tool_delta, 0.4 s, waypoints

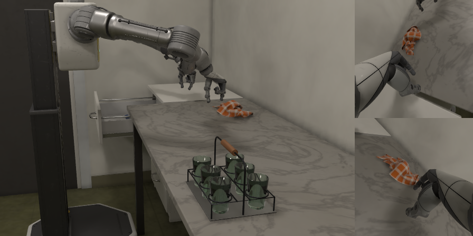R 178 408 1836, -1 100 -1, 86 1 51, 39, tips 12 13 134, 17 90 136, 7 47 80, -11 44 71. L 47 421 2217, -9 99 8, -83 -12 54, 18, tips 15 -27 134, 17 -75 135, 6 -47 80, -11 -44 71. Base. Camera 1319, 0 26 96, 100 0 0

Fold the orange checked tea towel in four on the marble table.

R541555506499500502480t502513500i499486500m500500500r500500500 L492417494510503476499t500500500i500500501m500500500r500500500 B500500500
